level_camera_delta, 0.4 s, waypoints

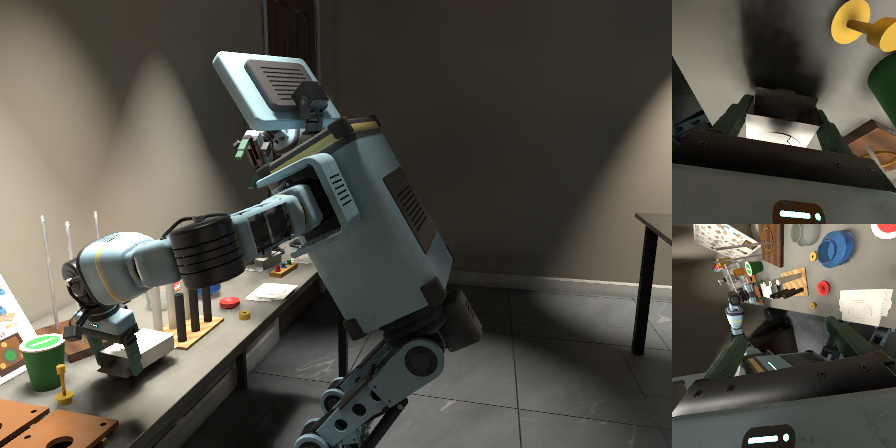R -271 178 1566, -23 61 -76, 17 79 58, 110. L -439 490 966, 8 98 20, -91 -1 42, 84. Base. Camera 533, 0 21 98, 100 1 0

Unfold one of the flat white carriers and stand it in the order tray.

R500500500 L503396522519497493496 B500500500
